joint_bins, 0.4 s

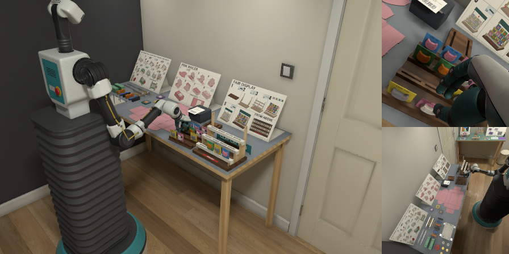R joints 4 13 106 18 -69 6, 477 -267 898, 5 14 -99, 100 0 5, 14, tips 15 32 124, 24 61 125, 7 61 125, -10 40 66, -21 39 60. Torso joints 445. Base. Camera -744 -1406 1798, 67 58 -47, 66 -76 0

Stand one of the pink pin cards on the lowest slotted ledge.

128 127 126 128 130 127 37 128 128 128 128 128 128 128 128 128 128 128 128 128 128 128 128 128 128 128
